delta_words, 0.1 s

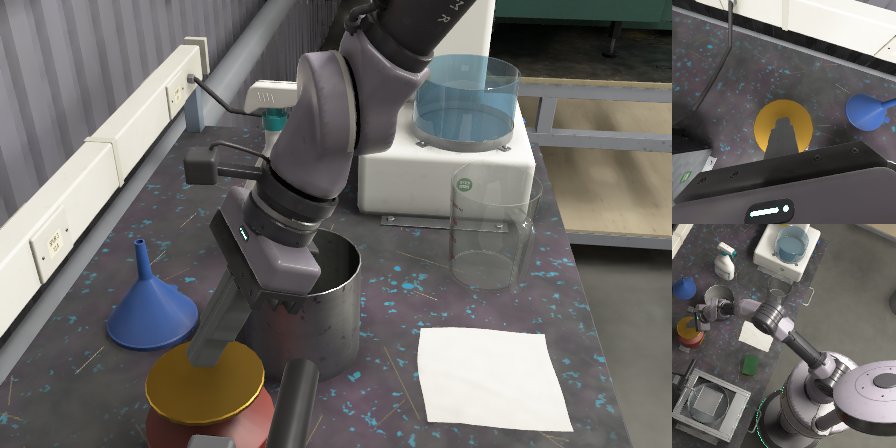R -118 432 470, -48 87 -10, -42 -13 90, 0. Camera 588, 0 53 85, 100 0 0

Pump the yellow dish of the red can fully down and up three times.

R right 5 up 30 away 2 tipaway 0 open 40
